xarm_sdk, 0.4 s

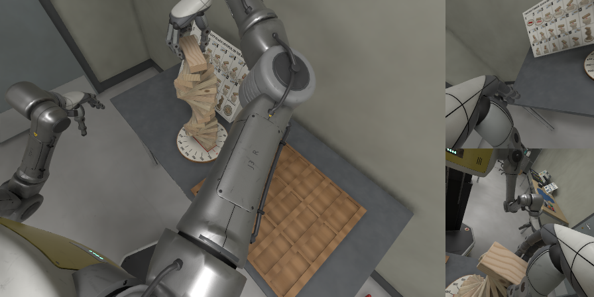R 667 11 1184, 0 0 -100, -66 75 0, 46, tips 13 18 134, 26 80 136, 7 80 135, -11 47 60. L 476 337 948, -1 0 -100, -97 -26 1, 104, tips 9 10 133, 25 -112 135, 6 -113 135, -11 -113 131. Base. Camera 175 -276 1587, 48 19 -86, 37 -93 1
right.set_servo_cartesian([667.2, 11.1, 1183.9, -180.0, -0.2, -138.9])
right.set_gripper_position(373)
right.move_thumb(13.3, 18.5, 134.3)
right.move_index(25.8, 80.1, 135.6)
right.move_middle(7.1, 80.3, 135.4)
right.move_ring(-10.8, 46.8, 60.2)
left.set_servo_cartesian([476.0, 336.9, 948.5, 179.5, -0.1, -75.0])
left.set_gripper_position(850)
left.move_thumb(8.8, 9.9, 133.1)
left.move_index(24.9, -112.5, 134.8)
left.move_middle(6.5, -112.6, 135.3)
left.move_ring(-11.4, -113.3, 131.3)
base.move(0.0, 0.0, 0.0)

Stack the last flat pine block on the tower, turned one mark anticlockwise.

right.set_servo_cartesian([666.4, 11.5, 1179.8, -180.0, -0.2, -138.8])
right.set_gripper_position(396)
right.move_thumb(13.2, 16.7, 134.4)
right.move_index(25.8, 81.1, 135.6)
right.move_middle(7.8, 82.0, 135.5)
right.move_ring(-10.8, 46.9, 60.3)
left.set_servo_cartesian([475.8, 336.8, 948.6, 179.5, -0.1, -75.0])
base.move(-0.1, 0.0, 0.0)
